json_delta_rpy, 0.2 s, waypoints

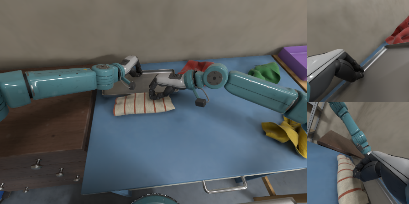R 507 -44 834, 0 45 -89, 49 78 39, 0, tips 15 45 123, 21 54 125, 4 49 125. L 675 7 806, 32 -34 -88, -84 32 -43, 0, tips 14 -39 124, 21 -48 125, 4 -49 124. Base. Head -6 54. Camera 179 -7 1261, 58 -6 -81, -10 -99 0

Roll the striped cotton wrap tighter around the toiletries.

{"right": {"position": {"x": 3.7, "y": -2.1, "z": 4.1}, "rotation": {"roll": 1.0, "pitch": -0.1, "yaw": 0.5}, "thumb": {"thumb_x": 1.0, "thumb_y": 9.0, "thumb_z": -3.0}, "index": {"index_x": -1.0, "index_y": -8.0, "index_z": -2.0}, "middle": {"middle_x": -0.2, "middle_y": -1.3, "middle_z": -0.7}}, "left": {"position": {"x": 0.1, "y": 0.0, "z": -0.2}, "thumb": {"thumb_x": 0.2, "thumb_y": -3.1, "thumb_z": -1.0}, "index": {"index_x": 0.0, "index_y": -2.0, "index_z": 0.0}, "middle": {"middle_x": 0.0, "middle_y": 0.1, "middle_z": 0.4}}, "base": {"forward": 0.2, "left": 0.0, "turn_left": 0.0}}
